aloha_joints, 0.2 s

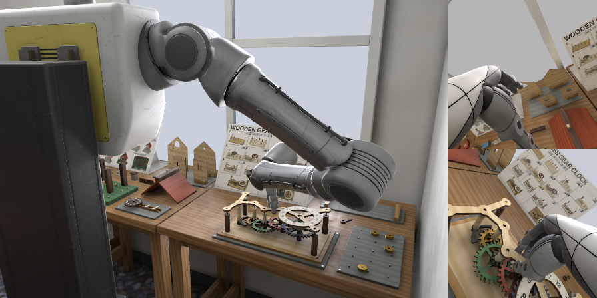R joints -5 59 -40 122 8 -48 47, 446 -331 97, 2 -4 -100, 97 26 1, 9, tips 17 38 134, 25 64 135, 7 64 135, -11 47 60. L joints 80 66 -88 123 47 -65 87, 649 201 370, 0 0 -100, -100 0 0, 104, tips 9 10 133, 25 -112 135, 6 -113 135, -11 -113 131. Torso joints 911. Base. Camera -565 -525 607, 90 32 -29, 33 -94 -2
[1.388, 1.156, -1.540, 2.139, 0.815, -1.142, 1.527, 1.00, 0.009, 0.010, 0.133, 0.025, -0.112, 0.135, 0.006, -0.113, 0.135, -0.011, -0.113, 0.131, -0.086, 1.027, -0.703, 2.138, 0.146, -0.839, 0.826, 0.09, 0.017, 0.038, 0.134, 0.025, 0.064, 0.135, 0.007, 0.064, 0.135, -0.011, 0.047, 0.060, 0.911, 0.000, 0.000, 0.000]

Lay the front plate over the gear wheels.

[1.388, 1.155, -1.540, 2.139, 0.815, -1.142, 1.527, 1.00, 0.009, 0.010, 0.133, 0.025, -0.112, 0.135, 0.006, -0.113, 0.135, -0.011, -0.113, 0.131, -0.087, 1.020, -0.705, 2.127, 0.141, -0.834, 0.823, 0.00, 0.017, 0.063, 0.124, 0.023, 0.051, 0.130, 0.006, 0.051, 0.129, -0.011, 0.047, 0.060, 0.911, 0.000, 0.000, 0.000]
